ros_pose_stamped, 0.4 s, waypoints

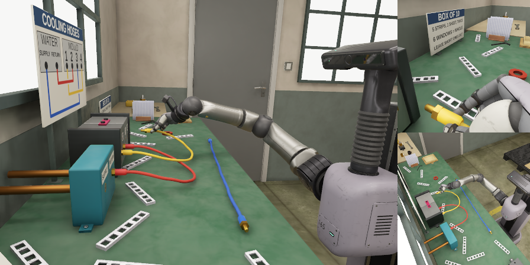R 590 -467 945, 73 3 -68, 6 -100 2, 5, tips 13 26 104, 14 48 105, 6 38 52, -9 36 47. Base. Camera 565 587 1184, -14 -96 -23, -99 14 4
pose: {position: {x: 0.5900, y: -0.4669, z: 0.9446}, orientation: {x: -0.917, y: -0.029, z: -0.397, w: 0.004}}
gripper: {position: 0.0046}
thumb: {thumb_x: 0.0133, thumb_y: 0.0260, thumb_z: 0.1035}
index: {index_x: 0.0137, index_y: 0.0482, index_z: 0.1049}
middle: {middle_x: 0.0058, middle_y: 0.0383, middle_z: 0.0521}
ring: {ring_x: -0.0088, ring_y: 0.0360, ring_z: 0.0472}
base: {forward: 0.0000, left: 0.0000, turn_left: 0.000}

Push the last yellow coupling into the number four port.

pose: {position: {x: 0.6303, y: -0.4533, z: 0.9283}, orientation: {x: -0.914, y: -0.089, z: -0.396, w: 0.031}}
gripper: {position: 0.0000}
thumb: {thumb_x: 0.0174, thumb_y: 0.0504, thumb_z: 0.0936}
index: {index_x: 0.0183, index_y: 0.0238, index_z: 0.0915}
middle: {middle_x: 0.0057, middle_y: 0.0373, middle_z: 0.0529}
ring: {ring_x: -0.0088, ring_y: 0.0350, ring_z: 0.0483}
base: {forward: 0.0004, left: 0.0000, turn_left: 0.000}
